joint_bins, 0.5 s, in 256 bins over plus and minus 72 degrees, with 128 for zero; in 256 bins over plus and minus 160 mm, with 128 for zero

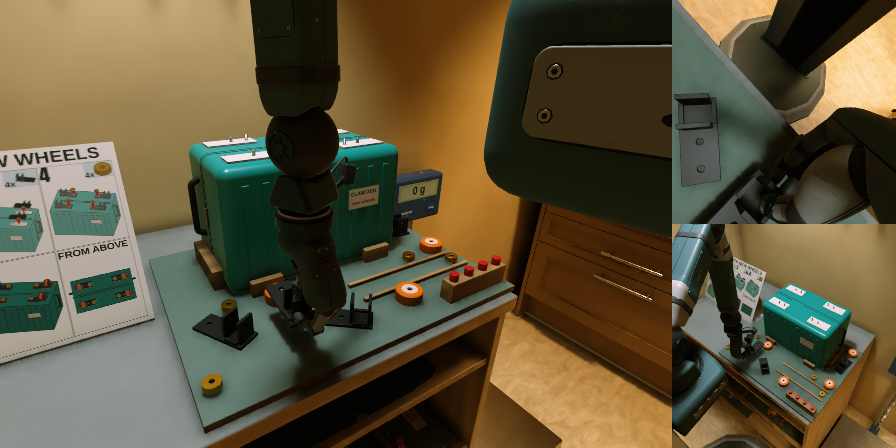R joints -18 60 123 -3 -158, 411 87 84, 60 -4 -80, -80 6 -60, 8, tips 16 36 124, 21 60 125, 4 58 125. Torso joints 853. Base. Camera 57 334 399, 69 -60 -41, -65 -76 1

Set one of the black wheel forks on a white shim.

129 95 138 145 152 19 128 128 128 128 128 128 128 128 128 128 128 128 128
